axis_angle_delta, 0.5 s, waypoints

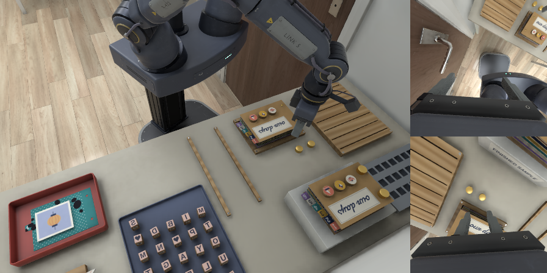R 542 -53 81, 0 0 -100, 24 -97 0, 38. L 273 270 355, 0 0 -100, 0 -100 0, 110. Base. Camera 677 -570 668, -41 42 -81, 71 70 1

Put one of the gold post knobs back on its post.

right position: 3.1 -0.6 -4.0; rotation: 0.00 -0.01 1.00 28.9
left position: 0.0 -0.1 0.0
base: 0.0 0.0 0.0
